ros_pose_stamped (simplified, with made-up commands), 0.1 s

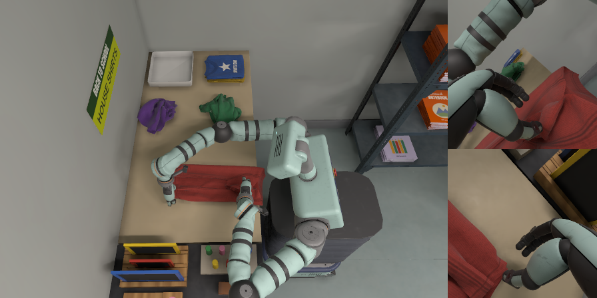R 652 -3 858, -2 -35 -94, 4 94 -35, 34, tips 13 16 104, 18 63 105, 3 62 105. L 346 -19 874, 1 -34 -94, 0 94 -34, 34, tips 13 -16 104, 18 -62 105, 4 -62 105. Base. Camera 424 539 2129, 1 -52 -86, -100 0 -1
right_pose: {position: {x: 0.6519, y: -0.0028, z: 0.8577}, orientation: {x: -0.021, y: -0.984, z: 0.176, w: 0.006}}
right_gripper: {position: 0.0335}
right_thumb: {thumb_x: 0.0129, thumb_y: 0.0161, thumb_z: 0.1044}
right_index: {index_x: 0.0179, index_y: 0.0626, index_z: 0.1051}
right_middle: {middle_x: 0.0033, middle_y: 0.0619, middle_z: 0.1051}
left_pose: {position: {x: 0.3462, y: -0.0191, z: 0.8742}, orientation: {x: 0.001, y: 0.985, z: -0.175, w: 0.004}}
left_gripper: {position: 0.0338}
left_thumb: {thumb_x: 0.0131, thumb_y: -0.0158, thumb_z: 0.1042}
left_index: {index_x: 0.0179, index_y: -0.0623, index_z: 0.1054}
left_middle: {middle_x: 0.0035, middle_y: -0.0623, middle_z: 0.1052}
base: {forward: 0.0000, left: 0.0000, turn_left: 0.000}

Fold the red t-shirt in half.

right_pose: {position: {x: 0.6511, y: -0.0038, z: 0.8570}, orientation: {x: -0.021, y: -0.984, z: 0.176, w: 0.006}}
right_thumb: {thumb_x: 0.0129, thumb_y: 0.0163, thumb_z: 0.1040}
right_index: {index_x: 0.0179, index_y: 0.0627, index_z: 0.1051}
right_middle: {middle_x: 0.0033, middle_y: 0.0618, middle_z: 0.1051}
left_pose: {position: {x: 0.3455, y: -0.0198, z: 0.8740}, orientation: {x: 0.001, y: 0.985, z: -0.175, w: 0.004}}
left_gripper: {position: 0.0339}
left_thumb: {thumb_x: 0.0132, thumb_y: -0.0159, thumb_z: 0.1042}
left_index: {index_x: 0.0178, index_y: -0.0627, index_z: 0.1055}
left_middle: {middle_x: 0.0032, middle_y: -0.0622, middle_z: 0.1053}
